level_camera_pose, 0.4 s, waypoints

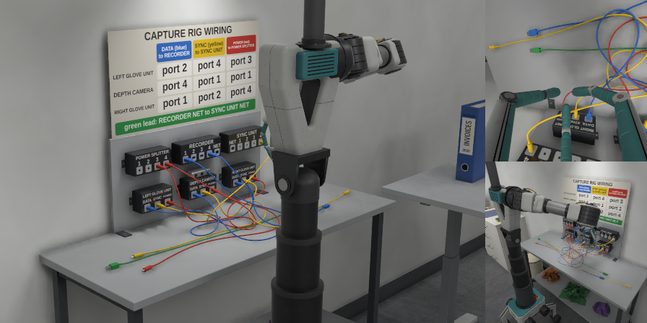R 118 647 2472, 5 95 31, -96 13 -24, 24, tips 0 -18 200, 16 9 199, -16 10 200. Base. Camera 843, 0 26 97, 100 -1 0
R530662868505595531404513476024t500500500i500500500m500500500 B500500500

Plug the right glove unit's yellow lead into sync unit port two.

R564668889514596526401512508024i500500501
